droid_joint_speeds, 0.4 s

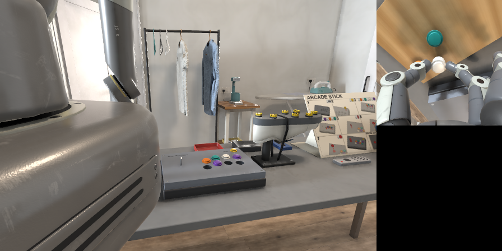R joints -20 44 8 121 -26 18 32, 447 201 62, 0 0 -100, 98 18 0, 27, tips 0 -28 175, 30 110 169, 0 23 177, -30 107 171. Torso joints 851. Base. Camera 10 -178 377, 89 37 -27, 38 -93 -2

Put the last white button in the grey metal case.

[0.07, -0.08, 0.08, 0.03, -0.09, 0.09, 0.03, 0.92, 0.000, 0.000, 0.000, 0.000, -0.019, 0.013, 0.000, 0.000, 0.000, 0.000, -0.002, 0.001, 0.001, 0.000, 0.000, 0.000]
